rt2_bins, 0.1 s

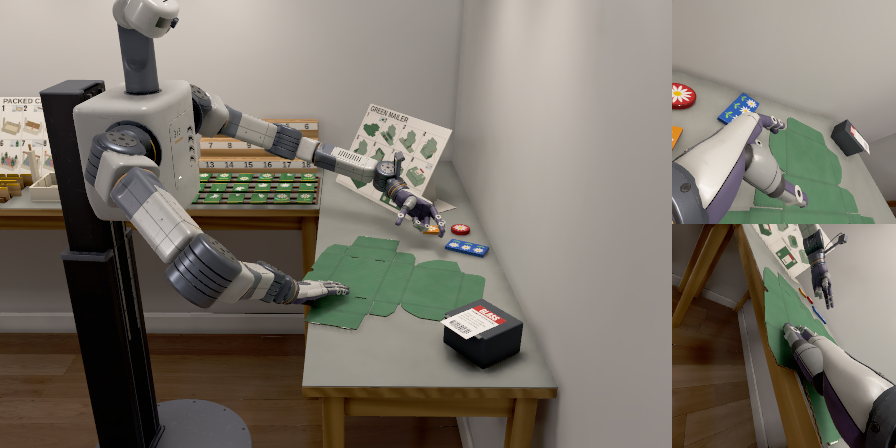R 430 -57 763, 26 14 -96, 50 83 25, 30, tips 56 104 74, 28 144 96, 3 153 102, -18 145 98, -40 123 85. L 678 225 889, -3 -94 -33, -98 -4 21, 96, tips 15 12 123, 24 -106 124, 7 -107 126, -10 -40 66, -21 -39 59. Base. Camera 619 -1363 1594, -10 91 -40, 99 10 0

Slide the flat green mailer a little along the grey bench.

0 128 128 128 128 128 128 215 128 128 128 127 128 128 128 128 128 128 128 128 128 128 128 128 128 128 128 128 128 0 128 128 128 128 128 128 128 128 128 128 128 128 128 128 128 128 128 128
